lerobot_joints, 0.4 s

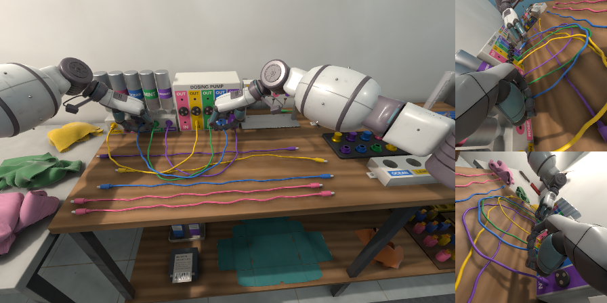R joints 114 36 -77 79 111 -51 -59, 896 -40 858, 26 21 -94, 6 97 23, 0, tips 26 49 135, 35 66 135, 9 56 79. L joints 120 43 -85 63 121 -63 -76, 937 261 835, 22 -5 -97, -11 99 -7, 0, tips 25 -48 134, 27 -68 135, 9 -55 89. Torso joints 286. Base. Head -5 38. Camera 260 -7 1248, 78 -6 -62, -8 -100 0
{"right_j1.pos": 114.0, "right_j2.pos": 36.0, "right_j3.pos": -76.6, "right_j4.pos": 78.7, "right_j5.pos": 110.8, "right_j6.pos": -50.9, "right_j7.pos": -59.0, "right_grip.pos": 0, "right_thumb_x.pos": 25.8, "right_thumb_y.pos": 48.8, "right_thumb_z.pos": 134.6, "right_index_x.pos": 34.6, "right_index_y.pos": 65.6, "right_index_z.pos": 135.4, "right_middle_x.pos": 9.1, "right_middle_y.pos": 55.8, "right_middle_z.pos": 78.5, "left_j1.pos": 119.7, "left_j2.pos": 42.6, "left_j3.pos": -84.6, "left_j4.pos": 63.2, "left_j5.pos": 120.5, "left_j6.pos": -62.9, "left_j7.pos": -76.2, "left_grip.pos": 0, "left_thumb_x.pos": 25.1, "left_thumb_y.pos": -47.8, "left_thumb_z.pos": 133.7, "left_index_x.pos": 27.5, "left_index_y.pos": -67.5, "left_index_z.pos": 135.0, "left_middle_x.pos": 8.7, "left_middle_y.pos": -54.6, "left_middle_z.pos": 88.7, "t1.pos": 286.5, "forward.pos": 0.0, "left.pos": 0.0, "turn_left.pos": 0.0, "pan.pos": -4.6, "tilt.pos": 38.2}

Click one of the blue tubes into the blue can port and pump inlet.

{"right_j1.pos": 114.0, "right_j2.pos": 35.9, "right_j3.pos": -76.6, "right_j4.pos": 78.4, "right_j5.pos": 110.9, "right_j6.pos": -51.0, "right_j7.pos": -59.2, "right_grip.pos": 0, "right_thumb_x.pos": 26.6, "right_thumb_y.pos": 63.6, "right_thumb_z.pos": 126.1, "right_index_x.pos": 30.4, "right_index_y.pos": 54.5, "right_index_z.pos": 128.6, "right_middle_x.pos": 9.0, "right_middle_y.pos": 56.0, "right_middle_z.pos": 79.1, "left_j1.pos": 119.9, "left_j2.pos": 39.5, "left_j3.pos": -84.0, "left_j4.pos": 57.6, "left_j5.pos": 121.0, "left_j6.pos": -66.6, "left_j7.pos": -80.4, "left_grip.pos": 0, "left_thumb_x.pos": 24.6, "left_thumb_y.pos": -52.6, "left_thumb_z.pos": 131.4, "left_index_x.pos": 27.8, "left_index_y.pos": -64.1, "left_index_z.pos": 133.7, "left_middle_x.pos": 8.5, "left_middle_y.pos": -54.3, "left_middle_z.pos": 88.7, "t1.pos": 286.5, "forward.pos": -0.1, "left.pos": 0.0, "turn_left.pos": 0.0, "pan.pos": -4.5, "tilt.pos": 38.2}
